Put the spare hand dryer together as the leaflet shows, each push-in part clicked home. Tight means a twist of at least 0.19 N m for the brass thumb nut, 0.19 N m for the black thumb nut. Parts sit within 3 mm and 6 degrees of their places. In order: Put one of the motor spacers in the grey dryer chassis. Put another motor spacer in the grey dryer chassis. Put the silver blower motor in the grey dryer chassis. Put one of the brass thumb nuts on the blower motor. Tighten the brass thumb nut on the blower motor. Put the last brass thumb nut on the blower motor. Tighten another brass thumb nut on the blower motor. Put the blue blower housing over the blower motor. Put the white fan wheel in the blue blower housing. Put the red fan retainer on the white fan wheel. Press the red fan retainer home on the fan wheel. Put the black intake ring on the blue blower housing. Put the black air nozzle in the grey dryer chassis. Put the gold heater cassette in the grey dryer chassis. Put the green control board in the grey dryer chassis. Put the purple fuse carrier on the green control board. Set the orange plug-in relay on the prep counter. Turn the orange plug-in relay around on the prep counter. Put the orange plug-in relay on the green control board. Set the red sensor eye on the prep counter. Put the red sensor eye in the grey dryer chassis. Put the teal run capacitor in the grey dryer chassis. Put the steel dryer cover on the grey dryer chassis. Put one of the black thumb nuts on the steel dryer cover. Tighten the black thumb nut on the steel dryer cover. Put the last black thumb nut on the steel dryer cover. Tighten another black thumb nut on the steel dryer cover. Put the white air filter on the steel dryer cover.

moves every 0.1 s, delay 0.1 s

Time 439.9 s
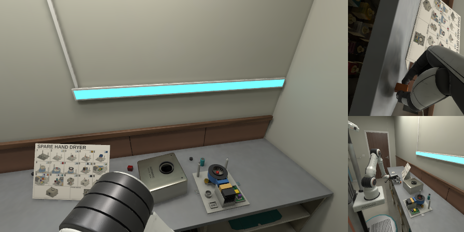C528 R434688353540550577413493550007t522546676i522585678m509563592r486560582l469558574e478559279

Rt501506499i501494498
R501500500t501504499i501495498m500500499l501501500
Rt502505499i501494498
Rt502506498i501493498l500501499
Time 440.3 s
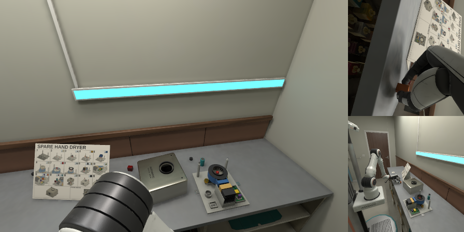C528 R433689353540550576413494550007t521546676i522585678m509564592r486560582l469558574e478559279

Rt501503499i501497499
Rt499500500i500501500m500500501l500499500
Rt500499500
Rt500498500i499502500
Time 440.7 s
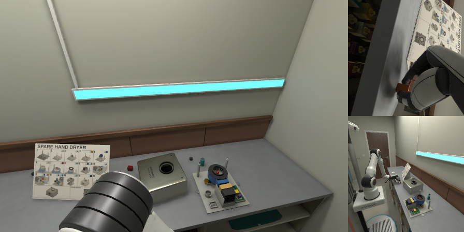C528 R433689353540551576413494550008t521545676i523586678m509564591r486560581l469559574e478559279

Rt500498500i499502500
Rt500497500i499503500
Rt501492500i500509500m500498504r500498504l501498503
Rt501493500m500498506r500498506l502497504
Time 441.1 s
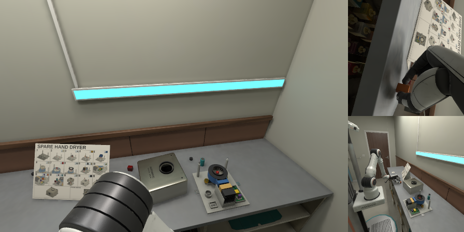C528 R434689353540551576413494550012t520543676i522588678m509564592r486560581l469558574e478559279

Ri500506500m500500504l501499507
Rm500500503l500500505
Rm500500503r500500503l500501504
Rl501500503
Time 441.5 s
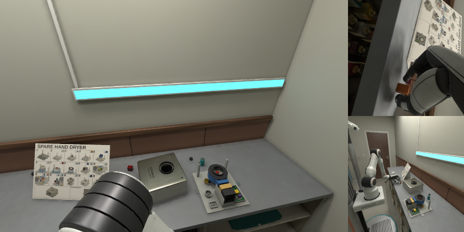C528 R434689353540551576413494550022t521536676i522597678m509562598r486558588l469556581e478559279

Rm500500503r500500503l501500502
Rm499500503r500500503l501499502
Rm499500503
R501496500m500500503r500499502
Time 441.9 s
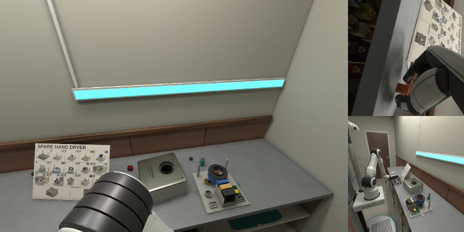C528 R434689353540551576413494550022t521536676i522597678m509561602r486558592l470555584e478559279

R501489500m500500503r500499502
R501480500500500501500
R501471500500501503500
R501470500499503507500
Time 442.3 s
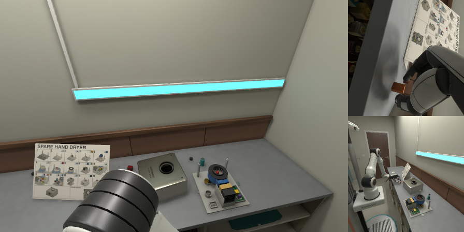C528 R434683353540551576414493550022t521536676i522597678m509561605r486557594l470555585e484554278

R502479500499506512500
R502488501499509516500
R501494501498509517500
R502497501498509516500
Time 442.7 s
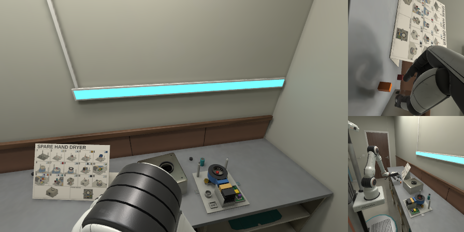C528 R434675353537559572420480557022t521536676i522597678m509561605r486557594l470555585e489551276

R503498501498510516500
R502498501497510515500
R502497501497511515500
R502498501497511515500
